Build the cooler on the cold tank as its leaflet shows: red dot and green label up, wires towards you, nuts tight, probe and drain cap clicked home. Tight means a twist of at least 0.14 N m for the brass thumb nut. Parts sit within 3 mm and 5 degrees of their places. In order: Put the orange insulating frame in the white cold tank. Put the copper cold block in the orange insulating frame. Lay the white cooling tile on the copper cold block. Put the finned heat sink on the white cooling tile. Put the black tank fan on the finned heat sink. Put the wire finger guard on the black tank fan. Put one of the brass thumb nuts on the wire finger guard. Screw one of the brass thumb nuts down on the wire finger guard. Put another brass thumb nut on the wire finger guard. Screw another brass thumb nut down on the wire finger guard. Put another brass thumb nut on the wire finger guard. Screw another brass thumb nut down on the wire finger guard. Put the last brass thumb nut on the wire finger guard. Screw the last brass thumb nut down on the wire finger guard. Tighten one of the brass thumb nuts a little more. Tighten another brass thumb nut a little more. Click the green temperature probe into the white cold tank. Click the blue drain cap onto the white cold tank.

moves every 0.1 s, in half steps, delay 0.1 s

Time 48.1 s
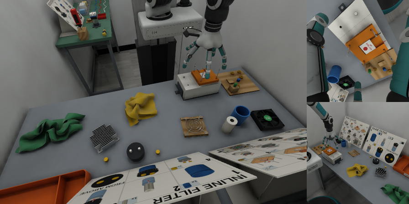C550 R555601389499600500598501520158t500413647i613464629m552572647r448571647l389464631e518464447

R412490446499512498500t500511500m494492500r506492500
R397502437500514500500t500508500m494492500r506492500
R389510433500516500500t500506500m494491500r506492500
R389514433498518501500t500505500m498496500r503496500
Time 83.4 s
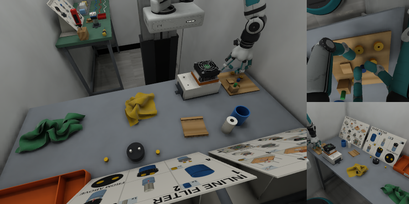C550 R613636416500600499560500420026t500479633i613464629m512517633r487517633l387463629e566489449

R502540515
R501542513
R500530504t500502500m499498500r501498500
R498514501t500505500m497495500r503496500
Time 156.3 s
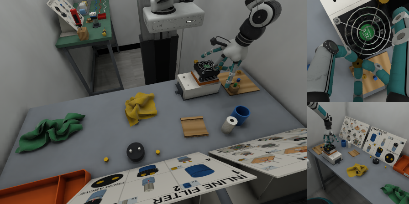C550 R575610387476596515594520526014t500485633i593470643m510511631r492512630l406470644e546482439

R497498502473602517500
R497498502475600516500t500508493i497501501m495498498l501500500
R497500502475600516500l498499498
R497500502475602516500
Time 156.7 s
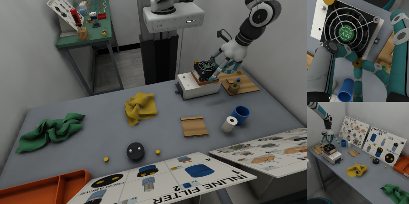C550 R575610387475596515583529452014t500485633i590471645m510511631r491512631l407469644e546482440

R498500501475602516500l501501500
R497500499475600516500
R497500502475600516500m497498500r502497498l504502502
R497500502474600514500r502496497l504501502
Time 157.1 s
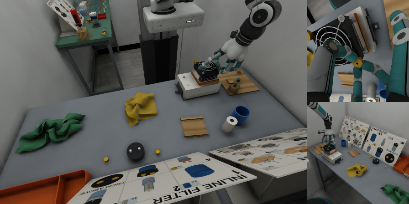C550 R575610387475596515523521405014t500485632i589471645m509511631r491513632l408470644e547482439

R496500500474600514500
R496500500475602516500
R497500502475602516500
R497500502475600516500
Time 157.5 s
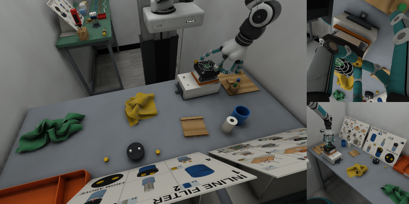C550 R575610387476596515451501413014t500486631i589471645m509512631r490513633l411471645e546482439

R497500502475600516500r504495496
R497500502473602517500
R496500500473602517500
R496500500474600514500t500505497m496497497r503494495
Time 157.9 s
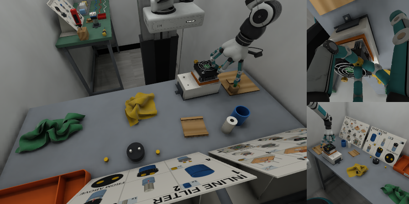C550 R576610387475596515406480471015t500486631i589471645m510513633r491514633l411471645e547482439

R496500500474600514500
R494502501475600516500
R494502501475600516500m495496496
R497500502480574513500t500502499m498498498r502498498
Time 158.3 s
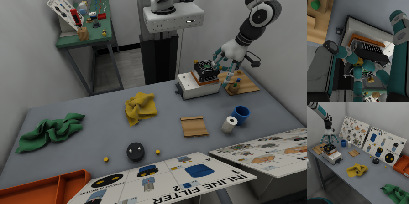C550 R575610387476596515415471545014t500487630i589471645m510513633r490513632l411471645e546482439

R497500502490534506500t500499501m500500501r500501501
R497500502505482497500m501501500
R497500502517434489500t500498500r499501500
R497500502524406485500t500498500m501502499
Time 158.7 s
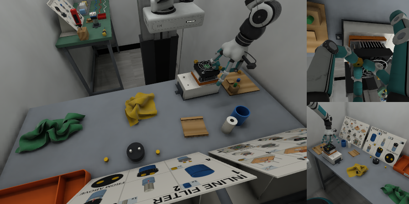C550 R575610387476596515412471539017t500485630i589471645m511514634r489514633l411471645e546482439

R497498502526398486500t500498500m501502500r500502500
R497498502526398486500t500497500m501502500r499502500
R497498502527400483500t500498500r499502500
R498498501527400483500i503499499m501501500l497499499
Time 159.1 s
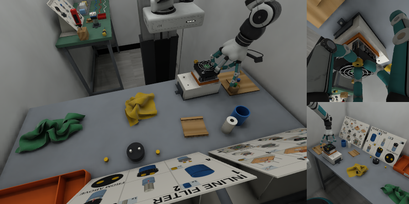C550 R575610387475596515409482464022t500482630i589471645m512516633r489516633l411471645e547482439

R498498501525400484500t500499501i512496493l487496493
R498498501525400484500t500499502i513496492m500501500l484495490
R498498501525400484500i513496492r500499500l485495489
R498498501525400484500i511497492m499500499l490497492
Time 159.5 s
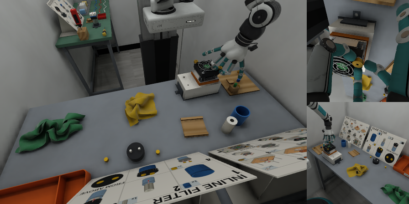C550 R575610387475596515457503410024t500481632i602467637m512516633r488517633l396466637e547482439

R497498502525398484500i509497493l492498493
R497498502528398485500i507498494
R498498501526400486500l496499497
R498498501525400484500
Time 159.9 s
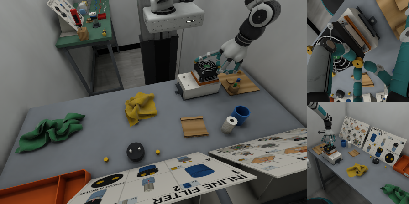C550 R575610387475596515530523407023t500481632i612464630m512516633r488516633l388464630e547482439

R497498502525400484500
R497498502525400484500
R498498501526400486500
R498498501526400486500
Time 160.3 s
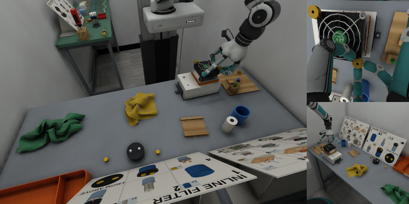C550 R575610387475596515586529458023t500481632i612464630m512516633r488516633l387464629e547482439

R498498501527398483500
R497498502527398483500
R497498502525400484500
R498498501525400484500
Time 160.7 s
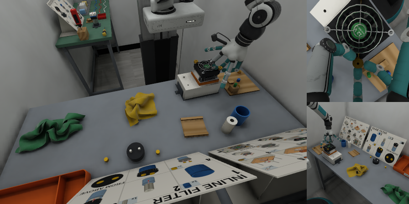C550 R575610387475596515593519533023t500481632i612464630m512516633r488516633l387464629e546482439

R498498501525400484500
R498498501525400484500
R497498502525400484500
R497498502525400484500
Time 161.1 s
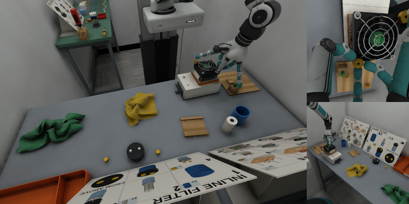C550 R575610387475596515546498589023t500481632i612464630m512516633r488516633l387464629e546482439

R497498502525400484500
R498498501525398484500
R498498501525400484500r501499500
R498498501519430488500t500504500m498497500r503497500
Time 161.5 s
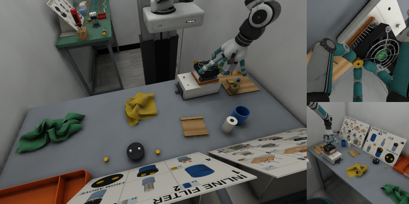C550 R575610387475596515473478594023t500481632i612464630m512516633r488516633l387464629e547482439

R497498502507470496500t500505500m497496500r503496500
Rt500505500m497496500r503496500
Rt500500499m500500499r501499499
Rt500502497i498500502m499498497r502498497l501500501
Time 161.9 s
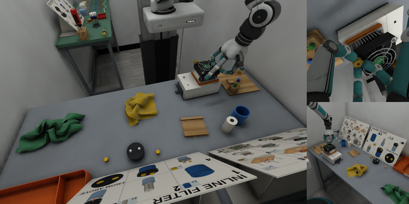C550 R575610387475596515461476589017t500484633i612464630m510514633r490513634l387464629e547482440

Rt500504496i494502505m498497497r503496496l505501505
R498498501500502500500l508502506
R498498501493530504500i494502505l507502506
R498498501483570511500i494502505l506502505
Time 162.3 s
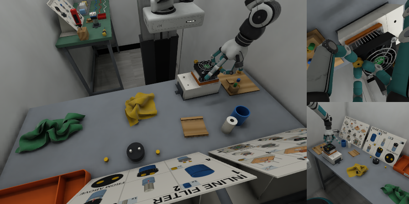C550 R575610387475596515469477592016t500484631i606466635m510513632r491513632l394465635e547482439

R498496501475594513500t500504498i494502505l506502505
R498496501474600514500i494502504m497497497l506502505
R497498502475600516500t500505497i494502504m496497497r502496497
R498498501475600516500i495501503l502501501
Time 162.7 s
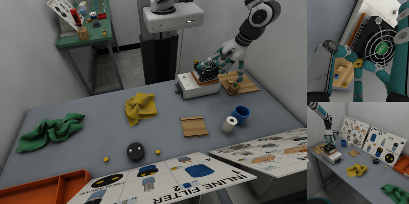C550 R575610387476596516539495592015t500485632i599468640m510512631r491513632l400467640e546482439

R498498501473600517500t500506496i494502503m495497498r503495498
R497498502472602515500
R497498502474602514500i496501502r502496498
R496498500475600516500t500507494i495501502m496498498
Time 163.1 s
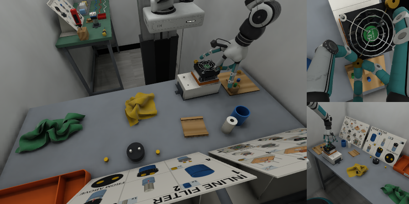C550 R575610387476596515590516540014t500484633i593470643m510511631r492512631l405469643e546482440

R496498500475600516500
R497498502475600516500
R497498502475602516500
R497500502473602517500
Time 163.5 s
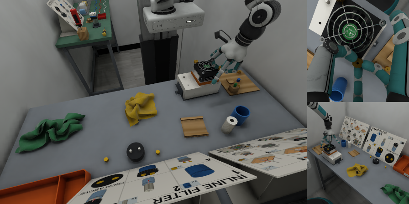C550 R575610387476596516589528465014t500485632i589471645m510511631r492513631l405469643e546482439

R497500502473600517500
R498500501475600516500
R498500501474600514500
R497500502474600514500
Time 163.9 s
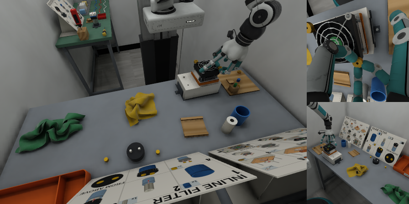C550 R575610387475596515538524411014t500485632i589471645m509511631r491513632l405469643e547482439

R497500502475602516500m497500500r502495497
R497500502475602516500
R498500501475600516500
R497500502472600515500
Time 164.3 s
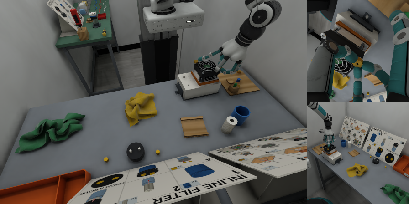C550 R575610387475596516464506407014t500486631i589471645m509512631r490513633l405469643e547482439

R496500500472600515500r503493495
R496500500475600516500
R496500500475602516500
R496500500474602514500
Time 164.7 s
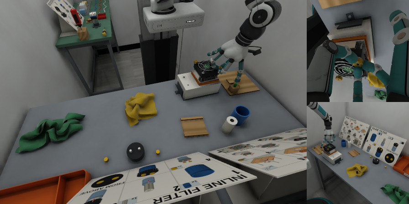C550 R576610387475596516411484456015t500486630i589471645m509513632r490513634l405469643e547482439

R496500500472600515500t500505498m496497498r504492494
R496500500473600517500
R494502501475600516500
R494502501475598516500t500504499r503494495l496498497
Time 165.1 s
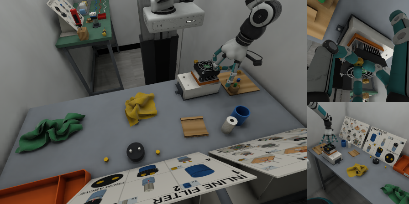C550 R576610387476596515409472531016t500486630i589471645m510514634r490513633l405469643e547482439

R494502501483568511500t500501500m498498498r502497498l498499499
R497500502493524504500t500499500m500501500r500501500l499500500
R497500502507470496500m501501500
R497500502519426488500t500499500m501502500r500501500
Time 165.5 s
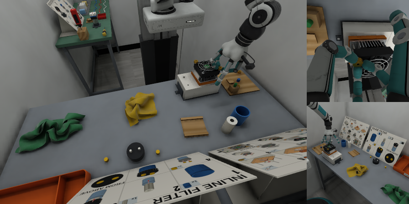C550 R575610387475596515418471550017t500485630i589471645m510514634r489514633l405469644e547482439

R497500502525404487500t500498500r499501500
R497498502526400486500t500496501i504499498m502503500r498503500l496498497
R497498502527400483500m502502500
R497498502527400483500t500497501
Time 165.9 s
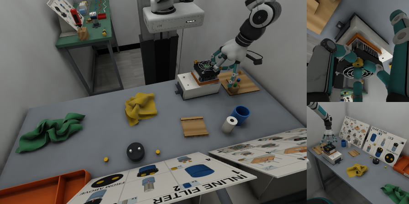C550 R575611387475596516405479479023t500482631i592470644m512517633r488516633l406469644e547482439

R498498501525398484500t500499501i510497495r500501500l494498496
R498498501525398484500t500500501i509497495
R498498501525400484500i508497495
R498498501525400484500i508497494m499500499r500499499l492498494
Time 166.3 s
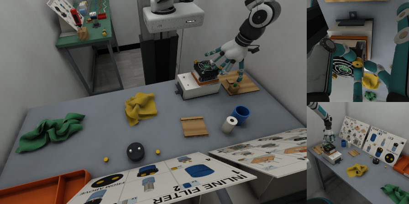C550 R575611387475596515444499417024t500481632i601467639m512517633r488517633l403468642e547482439

R498498501525400484500t500499500i509497493m499499499l488496490
R497498502528400485500t500499500i508498493l489497491
R497498502528400485500t500499501i506499495r501500500l491497493
R498498501525400484500i504499497
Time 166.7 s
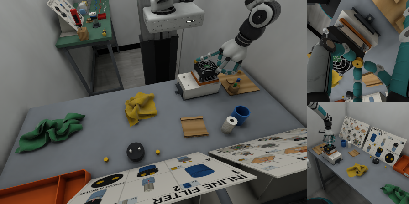C550 R575611387475596516515520403024t500480632i610464631m512516633r488516633l396466637e547482439

R498498501525400484500
R498498501525398484500l496499496
R498498501525398484500l496499496
R497498502525400484500
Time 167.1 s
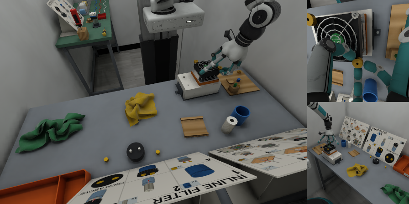C550 R575610387475596515578529445024t500480633i613463629m512516633r489516633l392465634e547482439

R497498502526400486500l495498495
R498498501526400486500
R498498501525400484500
R497498502527400483500l498499498
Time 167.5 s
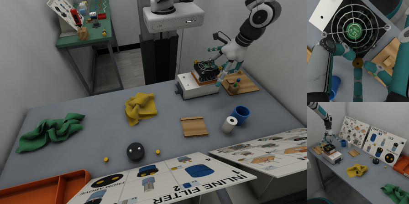C550 R575611387475596515596522518024t500480633i612463630m512516633r489516633l391465633e547482439

R497498502525400484500l498499498
R498498501525400484500
R498498501525398484500l496499496
R498498501525398484500
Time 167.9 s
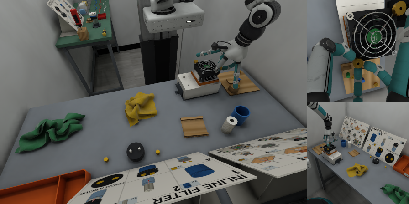C550 R575610387475596515559502581024t500480633i612463630m512516633r489516633l391464633e547482439

R497498502525400484500
R497498502525400484500
R497498502526400486500
R498498501525404487500t500501500m499499500r501498500
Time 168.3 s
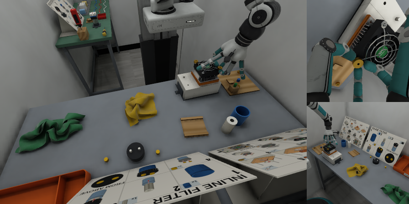C550 R575610387475596515488481598024t500480633i612463630m512516633r489516633l391465633e547482439

R498498501517438489500t500505500m497496500r503496500
R497498502506476494500r503496500
Rt500505500m497496500r503496500
R498498501t500501499m500499499r501499499
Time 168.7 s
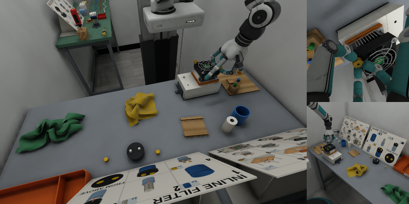C550 R575610387476596515461476589017t500484633i612463630m509513633r490513634l391465633e546482440

Rt500503497i498501502m498497497r502497497l498499498
Rt500505495i495502505m497495495r504495495l502501501
Ri493502506l505502504
Rt500506496i493502506m496495496r504495496l505502504
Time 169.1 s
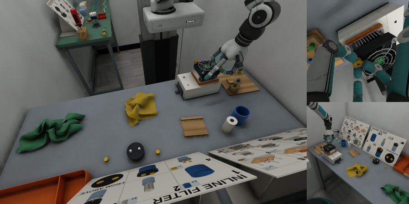C550 R575611387476596515461476589015t500485632i608465633m509513632r491513632l396466637e547482439

R498496501498504501500i494502505l503501502
R498496501490538506500i494502505l501500501
R498498501481576512500
R498498501476596515500
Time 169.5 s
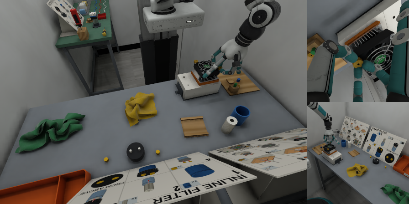C550 R575611387475596515488481597015t500485632i601467639m510513632r491513632l401468641e547482439

R498496501475600516500
R498498501472600515500
R497498502472600515500
R497498502474602514500
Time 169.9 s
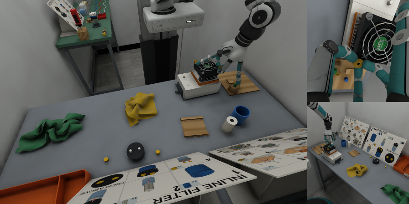C550 R575611387475596515558502581014t500485633i600467640m510512632r492512631l400468640e547482439

R496498500475602516500
R496498500475600516500
R497498502475600516500
R497498502475600516500m494498498r501496499l500501500
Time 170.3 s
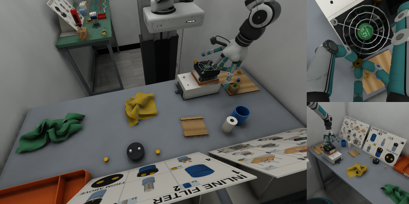C550 R575611387476596515596522518014t500484633i600467640m510511631r492512631l400468640e547482439

R497498502475602516500t500507494l500501500
R497498502473602517500
R497500502473600517500
R497500502475600516500
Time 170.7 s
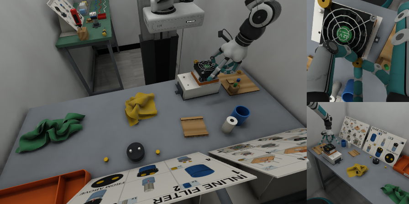C550 R575610387475596515578529445014t500485633i600467640m509511631r491512632l403469642e547482439

R497500502474600514500
R496500500475600516500t500507494m497499499r503496497l497498498
R497500502475602516500
R497500502475602516500
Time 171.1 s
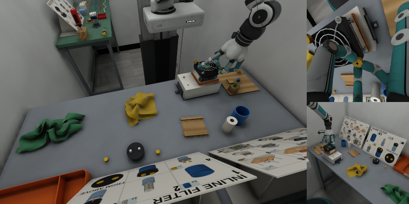C550 R575610387475596516516520403014t500485632i600467640m508512631r491513633l402468641e547482439

R497500502472600515500
R497500502472600515500
R498498501475600516500
R497498499475602516500m497498500r504494495
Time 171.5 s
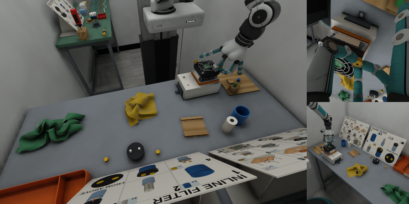C550 R575610387475596515445499417014t500486631i600467640m509512631r491513633l401468640e547482439

R496500500474602514500
R496500500474600514500
R496500500475600516500
R496500500473600517500t500505497m495497497r503492494
